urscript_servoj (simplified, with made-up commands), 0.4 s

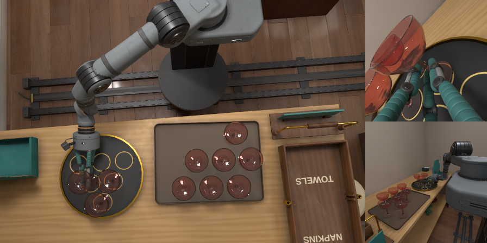R joints 55 8 98 66 97 74 -6, 601 -497 907, 94 -11 -32, -12 -99 0, 17. Torso joints 913. Base. Camera 617 -128 2253, -17 2 -99, 8 100 1
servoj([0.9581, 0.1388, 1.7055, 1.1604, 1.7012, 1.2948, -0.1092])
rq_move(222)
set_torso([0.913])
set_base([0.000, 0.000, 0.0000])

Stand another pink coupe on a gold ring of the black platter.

servoj([0.9496, 0.1355, 1.7359, 1.1281, 1.7147, 1.2909, -0.1083])
rq_move(255)
